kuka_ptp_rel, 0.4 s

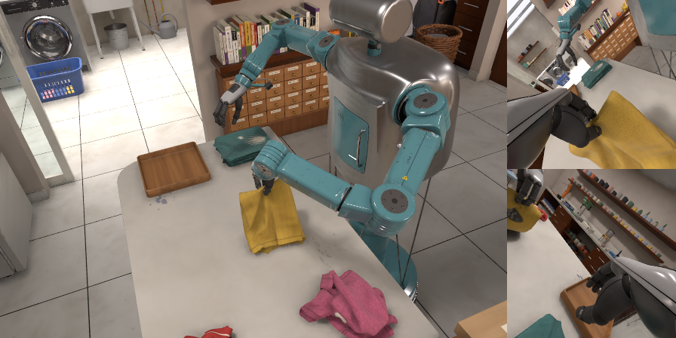R joints 70 87 -69 136 50 -40 43, 461 -274 183, 27 12 -96, 88 37 29, 39, tips 15 20 124, 21 74 125, 4 74 125. L joints 77 41 -62 100 98 -73 -37, 476 105 164, 0 -4 -100, 0 100 -4, 2, tips 16 -40 123, 23 -58 125, 5 -57 124. Torso joints 273. Base. Camera 758 908 899, -24 -76 -61, -93 35 -7

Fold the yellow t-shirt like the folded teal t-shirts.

R: PTP_REL {A1 0.05, A2 0.02, A3 0.04, A4 0.02, A5 0.10, A6 -0.04, A7 -0.05}
R: GRIP(39.2)
L: PTP_REL {A1 1.17, A2 3.39, A3 3.98, A4 0.08, A5 5.44, A6 -2.23, A7 -1.51}
L: GRIP(0.0)
L: SET_index({index_x 0.2, index_y 1.3, index_z 0.2})
